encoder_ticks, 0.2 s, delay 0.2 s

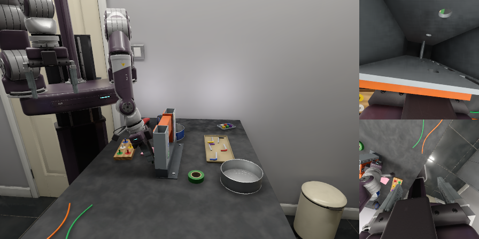R joints -16 2 4 125 0 49 16, 332 -112 369, 0 0 -100, 0 -100 0, 94. L joints -20 11 84 73 -79 20 146, 374 158 74, 24 28 -93, 76 -65 1, 7. Torso joints 808. Base. Camera 1036 -152 501, -78 53 -35, 56 83 -1
1867,2068,2093,3474,2048,2607,2229,94,1826,2168,3006,2879,1146,2279,3713,7,808,0,0,2048

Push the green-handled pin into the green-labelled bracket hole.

1867,2068,2093,3473,2048,2607,2229,94,1825,2169,3004,2880,1148,2279,3712,22,808,0,0,2048
